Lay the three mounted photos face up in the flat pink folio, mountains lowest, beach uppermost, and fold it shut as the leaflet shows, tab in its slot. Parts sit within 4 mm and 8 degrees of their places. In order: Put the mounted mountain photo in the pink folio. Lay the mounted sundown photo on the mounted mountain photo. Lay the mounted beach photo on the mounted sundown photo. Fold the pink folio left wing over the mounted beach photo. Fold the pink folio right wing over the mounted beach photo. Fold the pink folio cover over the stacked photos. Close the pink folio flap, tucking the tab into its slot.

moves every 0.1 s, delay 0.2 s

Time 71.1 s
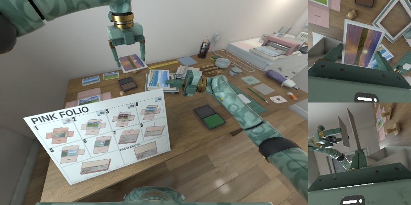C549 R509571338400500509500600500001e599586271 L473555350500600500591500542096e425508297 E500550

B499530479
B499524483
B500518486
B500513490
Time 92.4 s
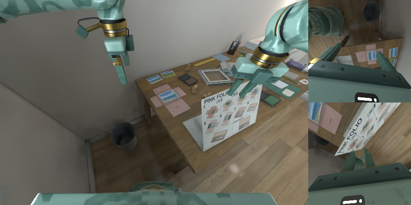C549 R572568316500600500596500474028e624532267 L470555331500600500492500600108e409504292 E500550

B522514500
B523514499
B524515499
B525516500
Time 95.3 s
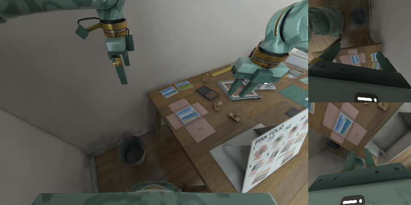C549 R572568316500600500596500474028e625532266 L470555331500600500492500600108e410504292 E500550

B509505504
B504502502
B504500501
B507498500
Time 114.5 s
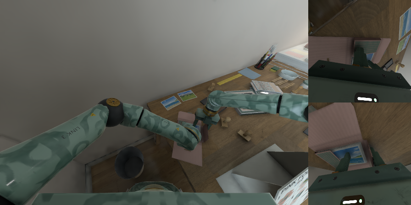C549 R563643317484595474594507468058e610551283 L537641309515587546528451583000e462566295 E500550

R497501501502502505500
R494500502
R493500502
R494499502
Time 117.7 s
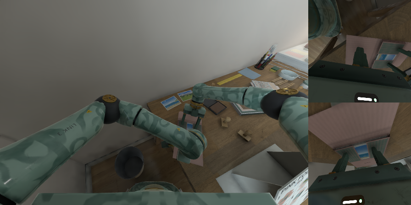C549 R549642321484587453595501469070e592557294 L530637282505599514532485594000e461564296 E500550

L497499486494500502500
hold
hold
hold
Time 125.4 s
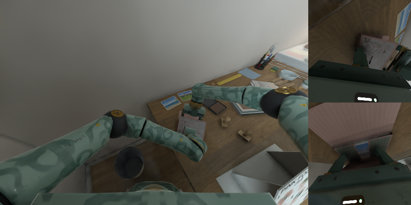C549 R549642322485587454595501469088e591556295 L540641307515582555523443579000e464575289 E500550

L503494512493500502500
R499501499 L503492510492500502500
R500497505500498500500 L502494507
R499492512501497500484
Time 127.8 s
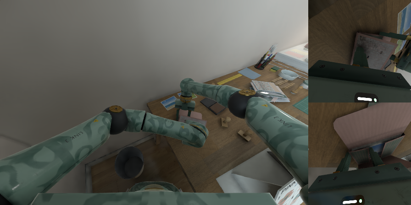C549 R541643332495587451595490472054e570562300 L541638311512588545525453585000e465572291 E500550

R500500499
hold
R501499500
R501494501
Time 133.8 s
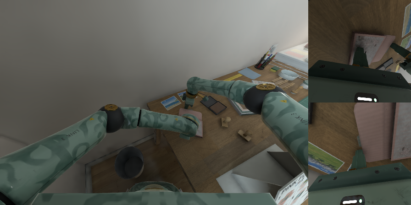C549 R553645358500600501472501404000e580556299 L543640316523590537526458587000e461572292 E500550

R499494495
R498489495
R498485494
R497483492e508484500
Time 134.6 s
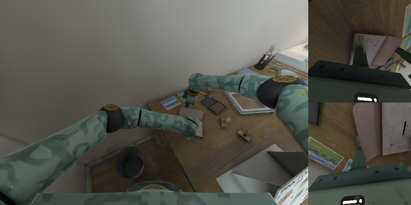C549 R552636355500600502472502404000e585549299 L543641316522590536526459587000e461572292 E500550

R503491505
R510492504
R514496498500500500540
R514502492500500500540
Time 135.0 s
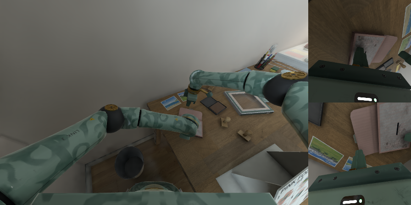C549 R552632354500600501472501404000e588546299 L543641316522590536526459587000e461572292 E500550

R511508489500500500540
R508516490500500500516
R505520494
R502520498
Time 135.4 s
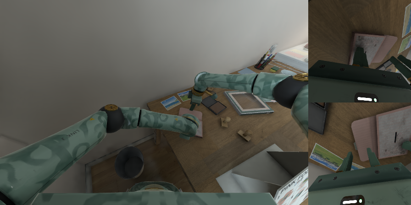C549 R558633351500600501472501404050e593545296 L543641316523590536526458587000e461572292 E500550

R500518500
R499514500
R500509500
R500505500
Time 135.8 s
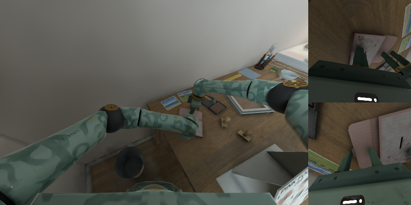C549 R559641350500600501472501404050e592551296 L543641316523590536526458587000e461572292 E500550

hold
hold
R500500500500500500483
hold
hold
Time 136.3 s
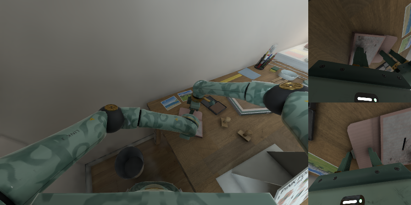C549 R558644350500600501472501404050e591552296 L543641316523590537526458587000e461572292 E500550

hold
R499501498499500500495
R499503498501500500500
R498505497503499499494
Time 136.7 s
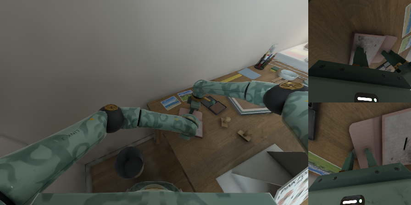C549 R559643351500600501472501404034e591552296 L543641316522590536526459587000e461572292 E500550

R498505497504499498500e502496500
R499502499505500498493
hold
R500502499501500500491
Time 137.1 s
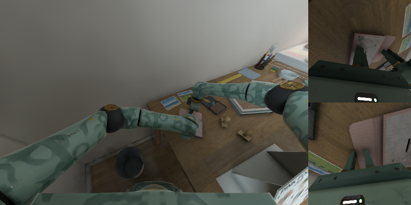C549 R559644350502600505472505404025e592551296 L543641316522590536526459587000e461572292 E500550

R500503499503500499500
R501500500504500499500
R500490501496500501500
R497480505488500504492
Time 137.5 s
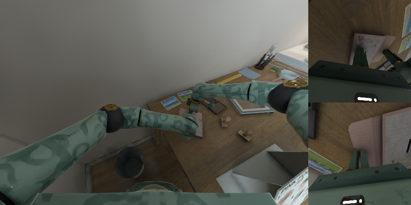C549 R558644350503599510472510404008e593550295 L543640316522590536526458587000e461572292 E500550

R490484516490500503500
R487496524496500501500
R488507519
R491513509
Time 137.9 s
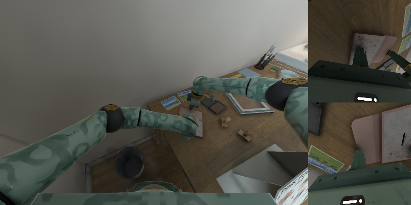C549 R557638354500600501472501404000e589550298 L543640316522590537526458587000e461572292 E500550

R496513502
R499510500
R499505500
hold
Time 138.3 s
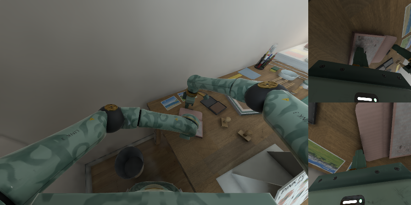C549 R553643358500600500472500404000e580555300 L543640316522590536526458587000e461572292 E500550

hold
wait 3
R501500500
hold
hold
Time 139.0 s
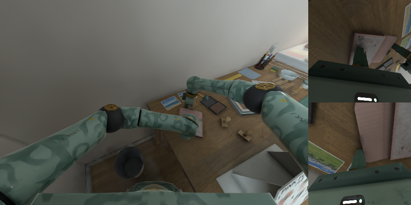C549 R553644358500600500472500404000e579556300 L543640316523590537526458587000e461572292 E500550

hold
R500500498
R500499495500501500500
R499494495498501501500
R499490494496500501500
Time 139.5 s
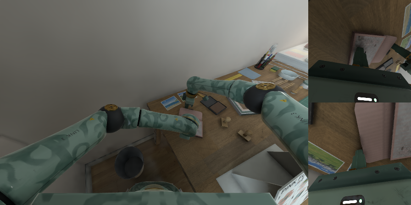C549 R553644358500600500472500404000e580556299 L543640316523590537526458587000e461572292 E500550

R498486492494500502500
R497485490491500503500
R496489487487500504500
R495493485484499505500
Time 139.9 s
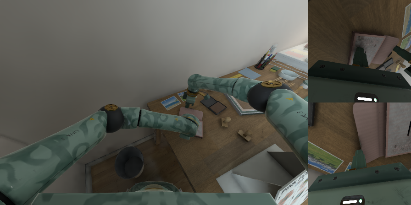C549 R552640356499600496471495404000e582553299 L543640316523590536526458587000e461572292 E500550

R495497483482499505500
R494499483482500505500
R494498484487500504500
R495499485491499503500
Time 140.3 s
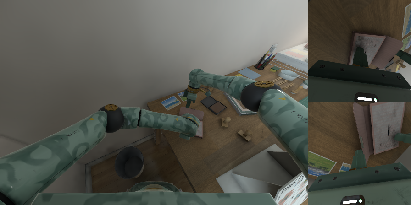C549 R551636350492596474472473408000e575555301 L543640316522590536526458587000e461572292 E500550

R498506490495500502500
R499514495497500501500
R499516498
R498515498
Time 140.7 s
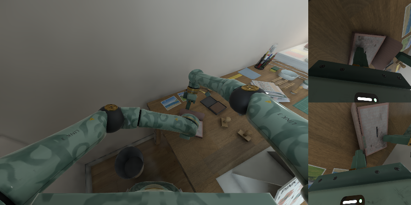C549 R549636345488591460474458413000e570559301 L543640316522590537526458587000e461572292 E500550

R498506497e497508497
R498497494e524500498
R498494493500500500500e531496498
R499495492e524497498
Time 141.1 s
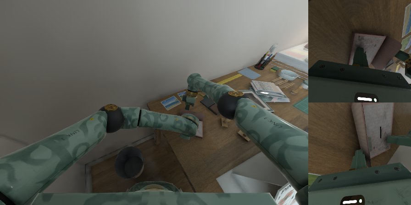C549 R549642344488590458474457414000e563565300 L543640316523590536526458587000e461572292 E500550

R498497492
R498498491
R498500491
R498501491
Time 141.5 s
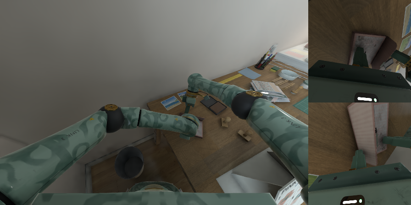C549 R548640341488590459474457414000e574563298 L543640316523590536526458587000e461572292 E500550

R498501491
R498501492
R498501493
R498500493
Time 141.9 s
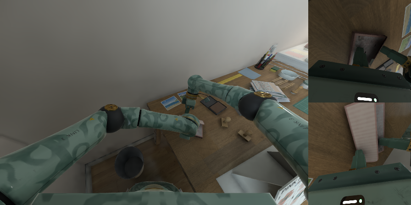C549 R547640337487590459474457414000e579563297 L543640316523590536526458587000e461572292 E500550

R498498492
R497498490
R497498491
R498499493
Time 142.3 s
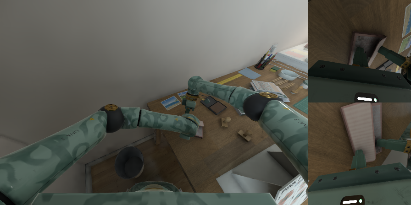C549 R546639334487590459474457414000e583562296 L543640316523590536526458587000e461572292 E500550

R499499495
R499500496
hold
hold
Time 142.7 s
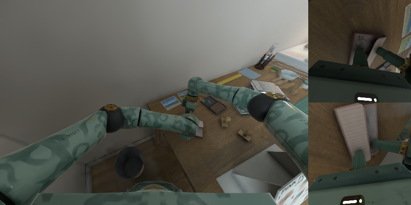C549 R545639331487590459474457414000e586562295 L543640316523590536526458587000e461572292 E500550

R500501500
R500502501
R500502502
R500503502
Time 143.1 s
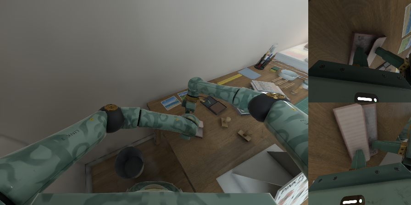C549 R545639331487590459474457414000e586562295 L543640316523590536526458587000e461572292 E500550

R500504501
R500504500
R500504500
R500504499
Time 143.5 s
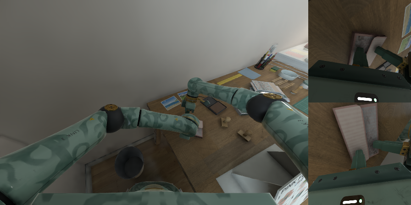C549 R545640331487590458474456414000e585563296 L543640316523590537526458587000e461572292 E500550

R500500499
R500495500
R500490501
R501487502
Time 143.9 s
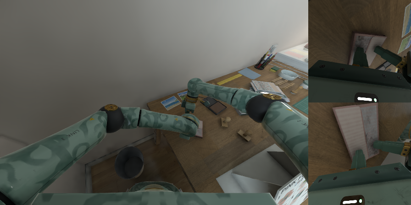C549 R545640331487590458474457414000e585563296 L543640316523590537526458587000e461572292 E500550

R501491502
hold
hold
hold
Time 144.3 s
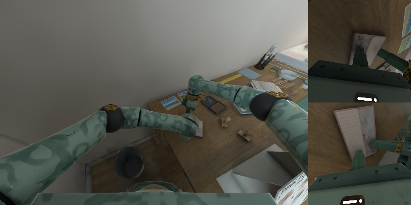C549 R545636332487590459474457414000e586561296 L543640316523590537526458587000e461572292 E500550

R501495502 L497497499
R503488504501500499514 L494489496499500501521e494492506
R510480505503500499500 L486478495496499502500e489484511
R519474503506500498540 L477469495492499505540
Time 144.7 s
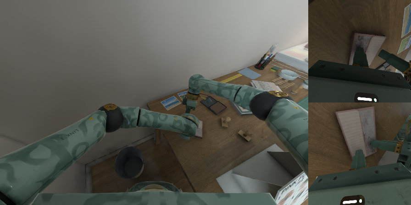C549 R545634332487590459474457414000e586560296 L542639315522591536526459587000e460572292 E500550

R530473498510500497528 L467465498487499508539
R537473494513500496532 L461464502483499510540
R541473492514500496500 L459464503482499510536
R542473491514500495528 L461465502484499510527
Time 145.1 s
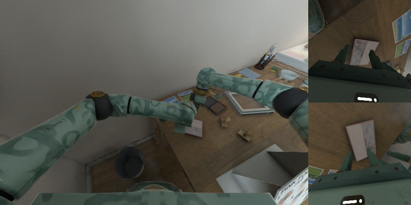C549 R556624333491595470473469409057e597553292 L530626314513596523527474593075e453563298 E500550

R541473491514500495500 L470473501487499508500
R538475492513500496511 L480482500491499506500
R529482494510500497500 L490491501
R519489496506500498500 L497497501498500501500
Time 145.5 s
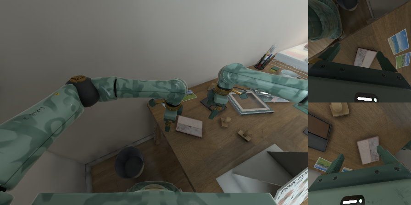C549 R574612329498600492471492405110e616545278 L515613315501600502528498596110e444552303 E500550

R509494498
hold
R500500500500500499500
hold
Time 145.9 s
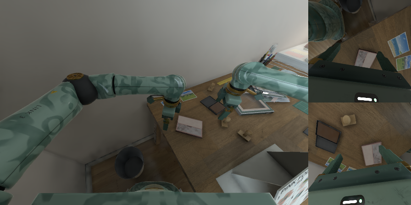C549 R581607328500600500471500404110e623542269 L514612315499600499528501596110e443550304 E500550

hold
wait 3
L499500498
hold
hold
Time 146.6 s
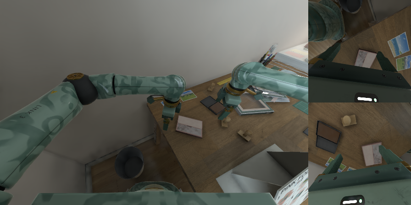C549 R581607328500600500471501404110e623542269 L514612315499600499528501596110e443550304 E500550

L500499500
hold
hold
hold
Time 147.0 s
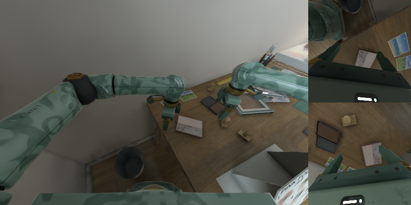C549 R581607328500600500471500404110e623542269 L514612315499600499528501596110e443550304 E500550

hold
hold
hold
hold
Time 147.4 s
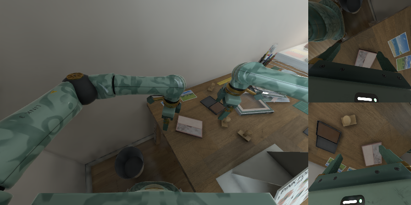C549 R581607328500600500471500404110e623542269 L514612315499600499528501596110e443550304 E500550

done
